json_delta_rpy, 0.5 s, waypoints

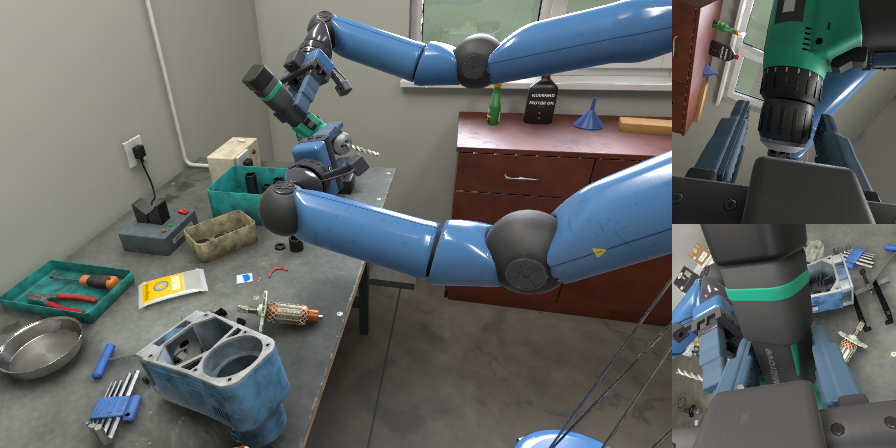R 758 -131 1224, 8 87 -49, 86 -31 -41, 46. L 658 -90 1175, -10 -99 6, 21 4 98, 58. Camera 462 637 1456, 24 -83 -51, -97 -25 -5

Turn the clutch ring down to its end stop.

{"right": {"position": {"x": -1.8, "y": -0.1, "z": 2.8}, "rotation": {"roll": 0.4, "pitch": 0.4, "yaw": 0.0}, "grip": 0.38}, "left": {"position": {"x": 13.7, "y": -14.2, "z": -2.3}, "rotation": {"roll": 0.0, "pitch": -0.1, "yaw": 0.0}}}
